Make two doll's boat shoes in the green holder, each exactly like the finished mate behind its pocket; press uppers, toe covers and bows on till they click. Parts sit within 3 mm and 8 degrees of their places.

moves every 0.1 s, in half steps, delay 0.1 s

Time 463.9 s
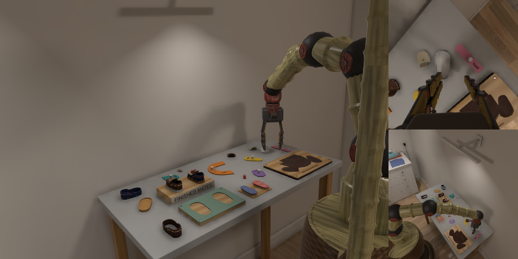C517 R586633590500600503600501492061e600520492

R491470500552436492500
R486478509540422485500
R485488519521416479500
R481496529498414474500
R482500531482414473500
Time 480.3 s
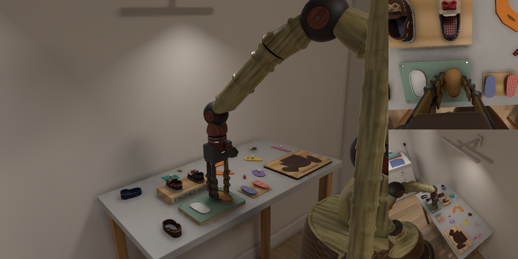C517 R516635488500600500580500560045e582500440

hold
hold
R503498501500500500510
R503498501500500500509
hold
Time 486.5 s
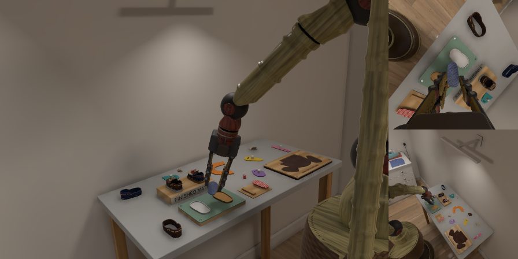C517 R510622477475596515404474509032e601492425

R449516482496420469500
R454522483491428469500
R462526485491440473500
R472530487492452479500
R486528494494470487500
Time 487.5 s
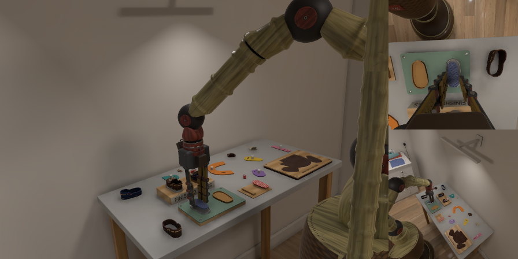C517 R496632472500600501420500441032e572499437

hold
R502498499
R504502498
R504504498
R502504499
R502502499
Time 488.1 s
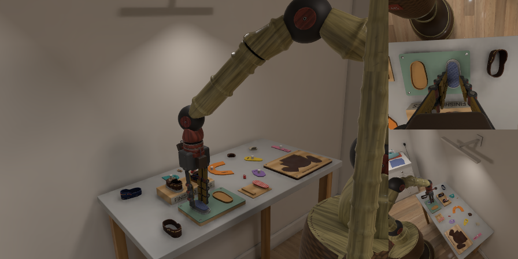C517 R496633472500600501419500441032e571499437

R502502499
hold
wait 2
R504496498500500500509
hold
hold
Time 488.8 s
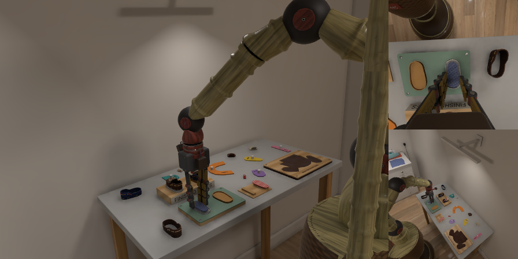C517 R496634472500600501419500441032e571500437

hold
hold
hold
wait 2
R505482502502508504500
R511464504504518509500
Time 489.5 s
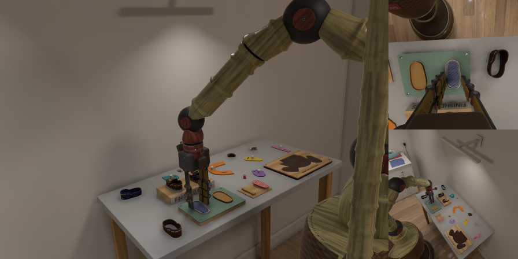C517 R496634472500600501419500441041e571500437

R525448510510536524500
R543444515511552537500
R558450523509568542500
R562458532503578538500
R560474535495582527500
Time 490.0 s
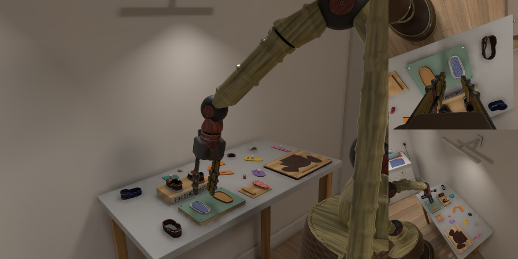C517 R504623475479597511406483472041e592493429

R555482535488582517500
R554492534481582511500
R554494534480584510500
R556494533481584511500
R554494534484584512500
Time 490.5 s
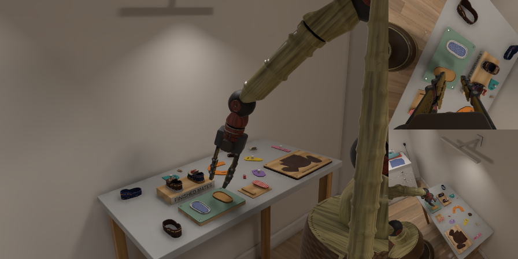C517 R518620484473595518416468543041e603491424

R555498531482584513500
R552498533482582513500
R553498532484582512500
R553496532485584514500
R554498534484584512500
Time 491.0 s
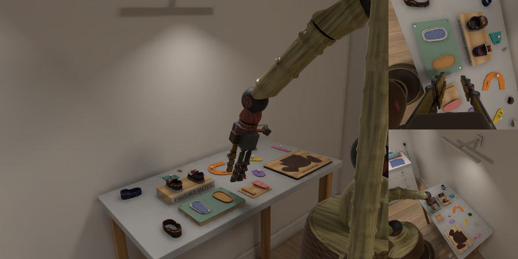C517 R531620493477595521471472592041e607490422

R557500535483584511500
R556504537478584504500
R557510539472582498500
R553518541469576491500
R552526539469570486500
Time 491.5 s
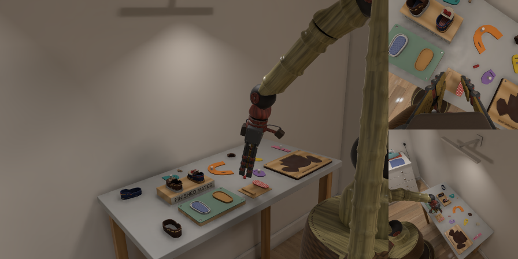C517 R544621502485597518543490590041e605489425

R543532533473558486500
R534536524480546487500
R521536512489528492500
R511530504496514495500
R504518500
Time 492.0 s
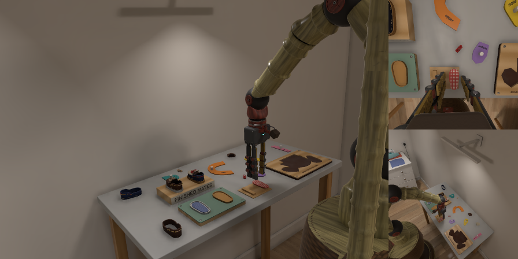C517 R553630510499600500579500562041e596492442

hold
hold
R502496499
hold
R502500499
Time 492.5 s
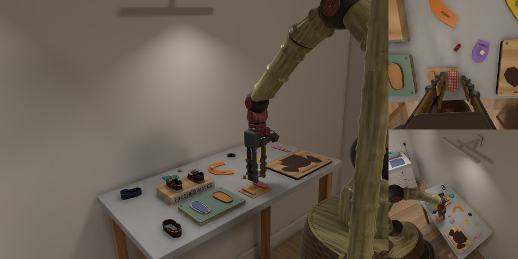C517 R554632510500600500580500560041e595493444

R504506498
R503512496
R503516496500502500500
R504514498500502500497
R502510499
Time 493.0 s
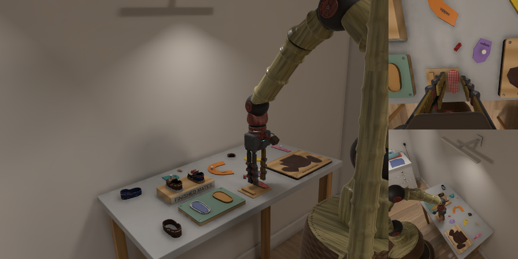C517 R554635509500600500580500560041e594494445

R502504499
hold
hold
R502498499501500502490
hold
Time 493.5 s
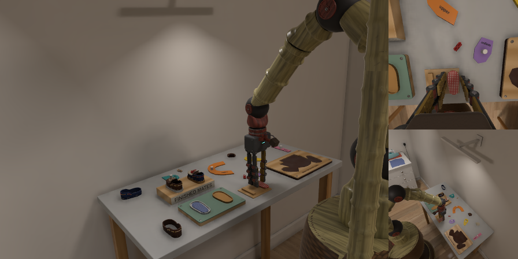C517 R554637509500600500580500560037e594495446

hold
hold
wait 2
R502480499
R501462497
R486440489507500505500
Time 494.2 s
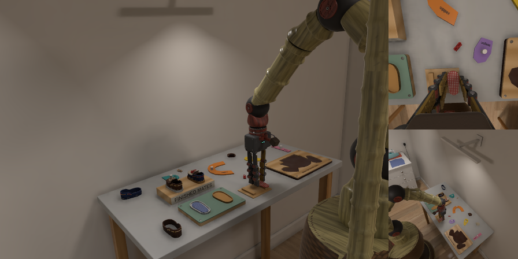C517 R554635509500600500580500560032e594494445

R468432476516500510500
R440436458522500518500
R417456445521500521500
R401478439509500514500
R396496442495500503500
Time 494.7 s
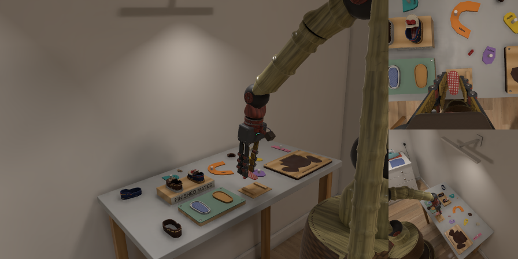C517 R540621500488598515580501560032e602489429

R402514450485500492500
R415526457480500487500
R435534467481500485500
R455538475484500486500
R477536485
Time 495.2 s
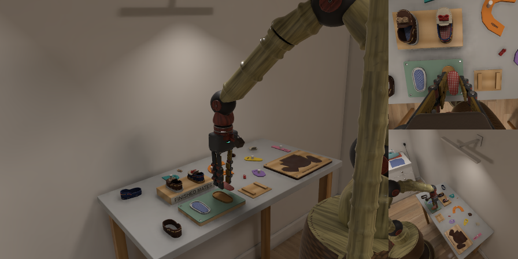C517 R519627489498600503580500559032e587491436

R492528493495500498500
R501514497
hold
hold
hold
R503500501
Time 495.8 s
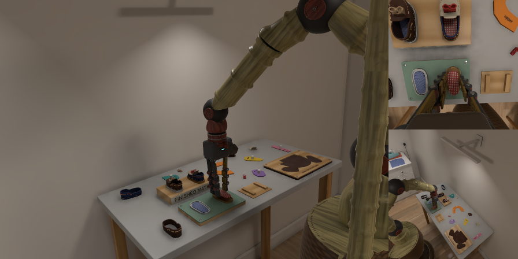C517 R516632487500600500580500560032e580495441

R504504500
R504506500
R504506498
R502504499
hold
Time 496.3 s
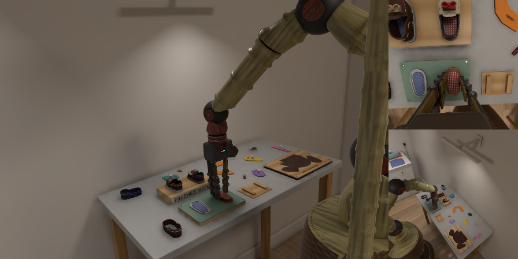C517 R516634487500600500580500559032e580495441

hold
hold
R503496501500500500509
hold
R502498499
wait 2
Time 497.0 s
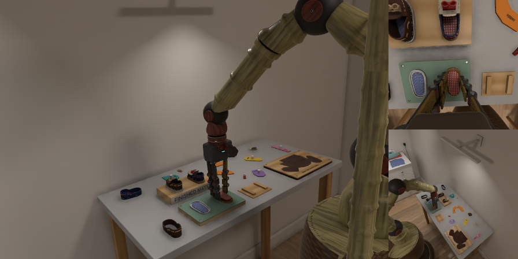C517 R516634487501600500580500559033e579495442

hold
hold
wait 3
R501478497504500505513
R496456491508500512500
R477438467517502525500
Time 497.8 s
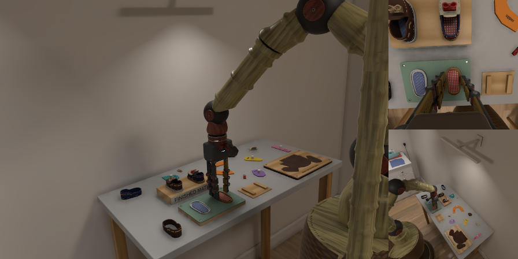C517 R516632487499600501580500559041e580495441

R457436443521502539500
R431448422518502538500
R413466413508500530500
R401486410495500509500
R397498412485500492500
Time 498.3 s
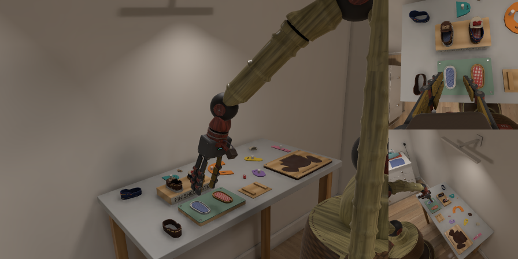C517 R501620470473595514579514559054e594489427

R399508416482500477500
R409518422482500469500
R427530438485500469500
R447538455488502475500
R473538473492502484500
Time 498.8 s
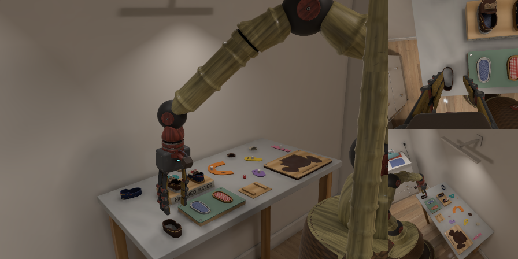C517 R478625451495600502582503557054e568495429

R489530487
R500516496
hold
hold
hold
